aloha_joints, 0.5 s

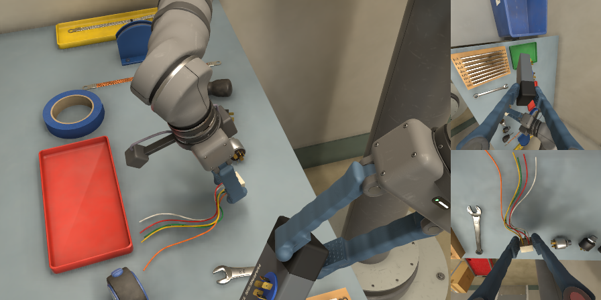R joints 69 -4 -78 57 -140 120 18, 506 88 58, -29 2 -96, 1 -100 -2, 27. L joints 38 70 -24 119 -128 84 -108, 554 338 266, 57 -30 -77, 64 -41 64, 30. Camera 731 523 685, -30 -60 -74, -88 47 -2
[0.657, 1.222, -0.424, 2.072, -2.236, 1.468, -1.888, 0.24, 1.212, -0.065, -1.369, 1.000, -2.440, 2.086, 0.319, 0.22]

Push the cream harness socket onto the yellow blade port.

[0.738, 1.158, -0.482, 2.076, -2.308, 1.532, -1.863, 0.12, 1.309, 0.029, -1.193, 1.169, -2.448, 1.961, 0.526, 0.10]
